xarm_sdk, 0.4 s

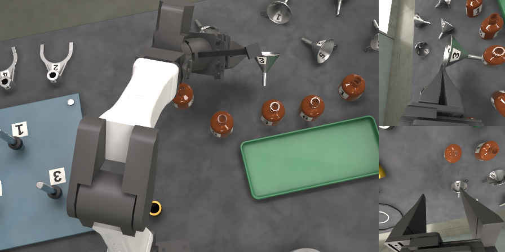R 400 -295 125, -8 1 -100, 0 100 1, 75. L 417 44 94, 31 -67 -67, -84 14 -52, 0. Camera 39 174 946, 28 0 -96, -12 -99 -3
right.set_servo_cartesian([399.8, -294.6, 124.9, 179.3, -4.6, 180.0])
right.set_gripper_position(850)
left.set_servo_cartesian([417.5, 43.6, 94.1, -142.4, -31.7, -121.2])
left.set_gripper_position(0)

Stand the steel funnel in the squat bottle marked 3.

right.set_servo_cartesian([399.8, -294.5, 124.9, 179.3, -4.6, 180.0])
left.set_servo_cartesian([399.5, 33.4, 107.4, -125.3, -28.5, -136.6])
